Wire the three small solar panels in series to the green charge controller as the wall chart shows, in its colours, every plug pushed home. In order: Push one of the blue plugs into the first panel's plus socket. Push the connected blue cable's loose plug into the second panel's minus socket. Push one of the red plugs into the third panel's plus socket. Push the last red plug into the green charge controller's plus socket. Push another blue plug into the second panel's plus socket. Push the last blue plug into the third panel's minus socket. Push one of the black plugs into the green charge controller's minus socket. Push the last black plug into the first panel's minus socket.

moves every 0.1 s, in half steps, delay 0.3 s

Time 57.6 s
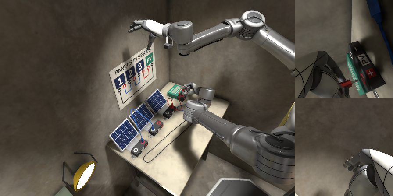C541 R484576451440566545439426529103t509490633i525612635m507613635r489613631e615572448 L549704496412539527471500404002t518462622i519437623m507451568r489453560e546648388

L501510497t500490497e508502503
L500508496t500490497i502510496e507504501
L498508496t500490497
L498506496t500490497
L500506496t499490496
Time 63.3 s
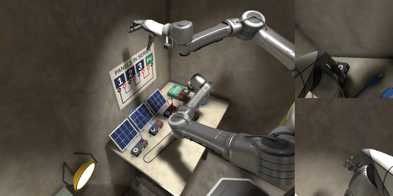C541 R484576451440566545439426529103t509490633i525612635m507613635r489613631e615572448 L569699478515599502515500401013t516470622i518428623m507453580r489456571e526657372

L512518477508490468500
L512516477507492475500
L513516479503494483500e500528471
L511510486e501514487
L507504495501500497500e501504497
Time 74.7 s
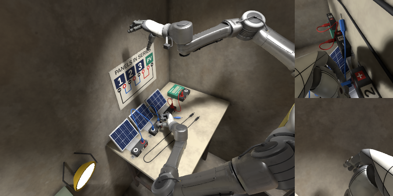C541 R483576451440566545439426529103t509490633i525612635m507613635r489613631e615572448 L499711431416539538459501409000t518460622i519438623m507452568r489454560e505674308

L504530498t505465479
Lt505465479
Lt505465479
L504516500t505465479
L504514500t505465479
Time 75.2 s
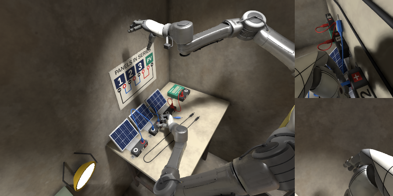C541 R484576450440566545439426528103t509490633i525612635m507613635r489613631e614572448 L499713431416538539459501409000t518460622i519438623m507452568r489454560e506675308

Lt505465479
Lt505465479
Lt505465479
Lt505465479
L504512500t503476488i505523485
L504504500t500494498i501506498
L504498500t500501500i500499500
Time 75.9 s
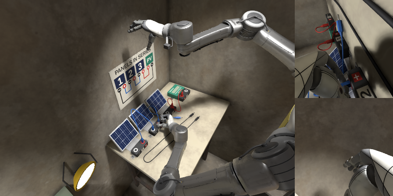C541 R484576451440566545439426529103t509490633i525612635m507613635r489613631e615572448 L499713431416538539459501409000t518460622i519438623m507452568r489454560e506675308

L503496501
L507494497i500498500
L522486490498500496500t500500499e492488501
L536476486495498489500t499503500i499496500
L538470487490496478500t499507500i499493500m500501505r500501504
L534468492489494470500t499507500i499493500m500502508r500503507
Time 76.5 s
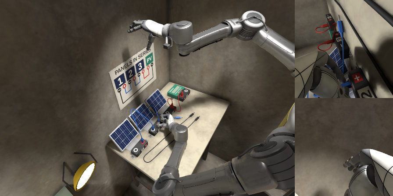C541 R483577451440566545439426529103t509490633i525612635m507613635r489613631e615572448 L500712431417540538459501409002t517463622i519437623m507452568r489454560e505674308

L527466497487492466500m500502508r500503507
L523462503487494466500m499500506r500501506
L521460508486494464500m499499504
L519462513486494464500m500499503r500500502
L521468517487494466500r500500501
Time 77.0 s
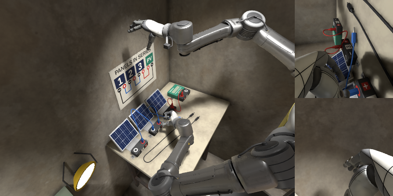C541 R484576451440566545439426529103t509490633i525612635m507613635r489613631e615572448 L508706428425558532462502407012t516470622i518429623m507454575r489457567e501668310

L524476520489494465500r500500501
L529486522489494465500
L531494526489494465500
L531502526489494465500
L528508525491494465500
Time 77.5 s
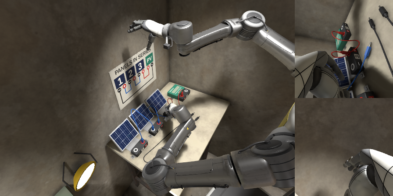C541 R484576451440566545439426529103t509490633i525612635m507613635r489613631e615572448 L513699431446582520468502405013t516470622i518428623m507453580r489457571e496658318

L526510524491494465500e502490530
L527514521491494465500
L524514520493494464500
L524518520493494464500
L522520521493494464500
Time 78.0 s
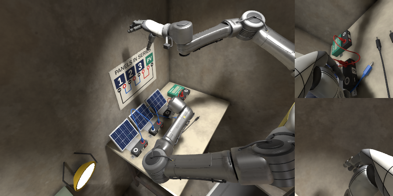C541 R484576451440566545439426529103t509490633i525612635m507613635r489613631e615572448 L522701437474596509474501404013t516470622i518428623m507453580r489457571e497655327

L521526517494494466500
L517528514495494465500
L515528513497494469500
L514526511497496479500
L512522508499498487500
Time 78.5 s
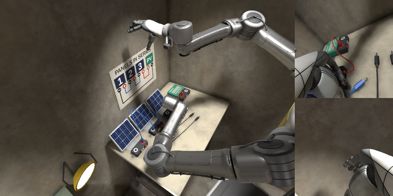C541 R484577451440566545439426529103t509490633i525612635m507613635r489613631e615572448 L530708442510600500480502402013t516470622i518428623m507453580r489457571e499657332

L508512503
hold
hold
hold
hold
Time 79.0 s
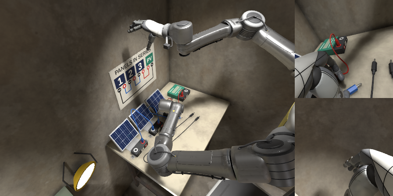C541 R484577451440566545439426529103t509490633i525612635m507613635r489613631e615572448 L532713445524597498483503402013t516470622i518428623m507453580r489457571e501660334

L511518500
L514536498499502498500
L514540498
L508530499
L505524498
L504520498
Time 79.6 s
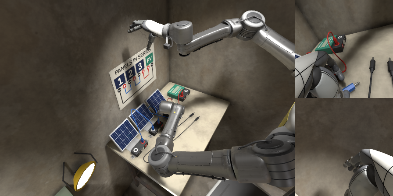C541 R484576451440566545439426529103t509490633i525612635m507613635r489613631e615572448 L534718444525597498482502402013t516470622i518428623m507453580r489457571e503663334

L502512499
hold
hold
Lt500499500i500501500
Lt501496501i501504501
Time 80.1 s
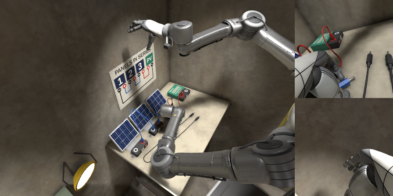C541 R484576451440566545439426529103t509490633i525612635m507613635r489613631e615572448 L535724444525597498482503402013t516470622i518428623m507453580r489457571e505665334

hold
Lt501496500i501505500
Lt501495500i500506500
Lt501495500i500505500
Lt501495500i500505500
Lt500496498i501505497
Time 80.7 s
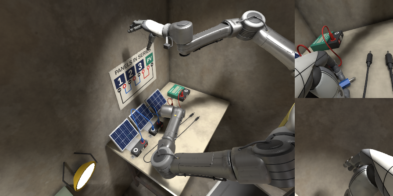C541 R484576451440566545439426529103t509490633i525612635m507613635r489613631e615572448 L535724444525597498482503402007t517466622i519432624m507453580r489457571e505665334

Lt501488495i503514493m500500497r500499498
Lt502479490i504521487r500500497
L500496500t502477490i504522487m500500496r500500497
L503488501499500503500t502477490m500500497r500500497
L504480500500500504500t502480492i503520489m500500497r500500497
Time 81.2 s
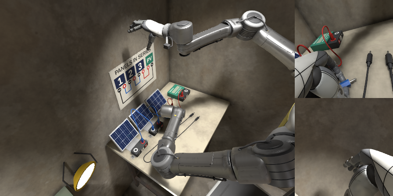C541 R484576451440566545439426529103t509490633i525612635m507613635r489613631e615572448 L535724444525597498482503402001t518462622i519437624m507453579r489457570e505665334

L506472499501500513500t501486495i502515492m500500497r500499497
L506470499503502523500t501491497i502510495m500500497r500499497
L506466499505504531500t501489497i502511495m500500497r500499497
L506464499505502535500t501486495i503513493m500500497r500499497
L506462499506502539500t501484494i503516492m500500497
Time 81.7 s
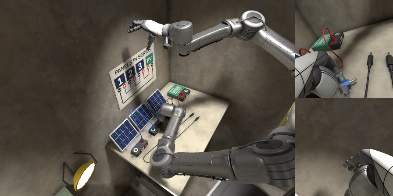C541 R483577451440566545439426529103t509490633i525612635m507613635r489613631e615572448 L534720444518598499482502402000t518462621i519438623m507453573r489456564e504664334

L504460500506504539500t501481493i503518490m500499498r500499498
L503462501507504536500t502479491i504520488m500499498r500498499
L501464502507502536500t502477490i504522486m500499499
L499466503508502538500t502478490
L495466504506502539500t502478491i505522487e500486520
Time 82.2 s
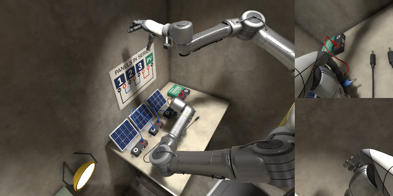C541 R484576451440566545439426529103t509490633i525612635m507613635r489613631e615572448 L534711444489599504479502402000t518461622i520438624m507452569r489455561e503662335

L491468504508504538500t502478491e500484520
L487472506508504538500t502478491
L483478505508502538500t502480492i504520489
L477482508508502538500t501485495i503515492m500500499r500500499
L474494511508502538500t500489497i502511495
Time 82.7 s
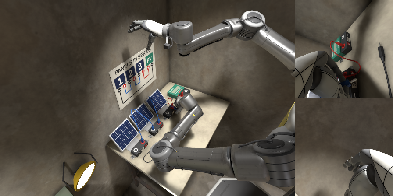C541 R484576451440566545439426529103t509490633i525612635m507613635r489613631e615572448 L530702446454588513475501403000t518461621i519438623m507452568r489453560e504660339

L473502514507504536500t501490497i502510495
L475510513510504537500t501489496i502511494
L476516515510502537500t501490496r500500501
L478522514510502537500t501489496i502512494m500500501
L480520513509504535500t501490496i502510495
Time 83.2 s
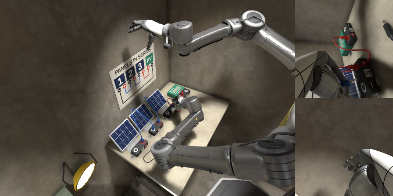C541 R484577451440566545439426529103t509490633i525612635m507613635r489613631e615572448 L523699449430569520473500404001t518462622i519437624m507452567r489453559e505660341

L488524508508504527500t501487496i503513494e510512509
L495524502505502517500t501490497i502510495e510512507
L498514501t500490497
Lt501490496
L502498499501500502500t501490496
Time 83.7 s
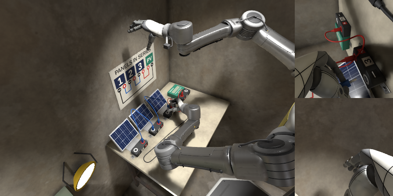C541 R484577451440566545439426529103t509490633i525612635m507613635r489613631e615572448 L517703453414543527471500404001t518462622i519437624m507452568r489453560e508665343

Lt501490496
Lt501490497
Lt501490497
L500504500498500501500t501490497
L496508500499500503500t501490496
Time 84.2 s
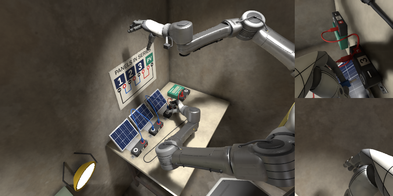C541 R484576451440566545439426529103t509490633i525612635m507613635r489613631e615572448 L516705453412539527470500404001t518462622i519437624m507452568r489453560e509666343

L496510500500500504500t501490496
L496510500500500504500t501490496
L498508501t501490497
L500508500t501490497
L502508499t501490497
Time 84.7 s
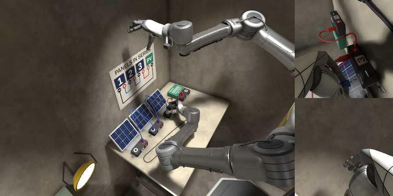C541 R484576451440566545439426529103t509490633i525612635m507613635r489613631e615572448 L515707453411537527470499404001t518462622i519437624m507452568r489453560e509667343

L504508498t501490496
L506508499501500497500t501490496
L506508499500500496500t501490496
Lt501490497
Lt501487496i502512494
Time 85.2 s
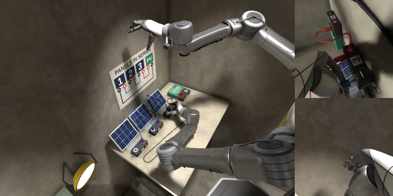C541 R484576451440566545439426529103t509490633i525612635m507613635r489613631e615572448 L515710453411537527470499404001t518462622i519437624m507452568r489453560e511668342

Lt501485494i503515492
Lt501482493i503517491
Lt502477490i504522487
L501504497497500499500t504467482i504531476
L502506495t504466480i501532474
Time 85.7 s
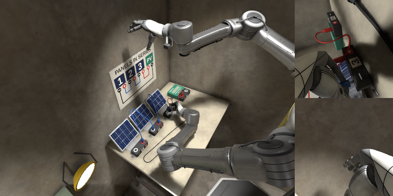C541 R484576451440566545439426529103t509490633i525612635m507613635r489613631e615572448 L515710454412538527470500404001t518462622i520437624m507452568r489453560e511669342

L503510497499500498500t505465480i506533474
L502514499t505466481i507533475
L504518500t505466481
L504522500t505466481
L504526498t505465481
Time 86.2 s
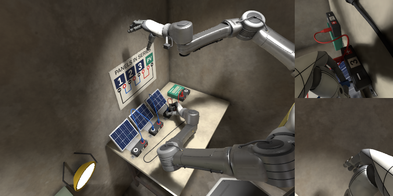C541 R484576451440566545439426529103t509490633i525612635m507613635r489613631e615572448 L515711453412539527470499404000t518460621i519437623m507452568r489453560e511669342

L504528498t505465481
Lt505465481
Lt505465481
L504516498t504465481
L504512498t504465481
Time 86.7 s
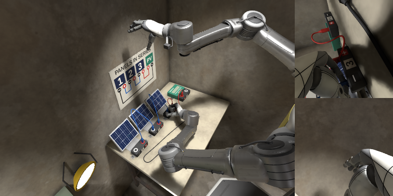C541 R484576451440566545439426529103t509490633i525612635m507613635r489613631e615572448 L515714453412539527471500404000t518460621i519438623m507452568r489453560e512670342

Lt504465481
Lt504466481
Lt504465481
Lt504465481
L505510498t503473487i506527483
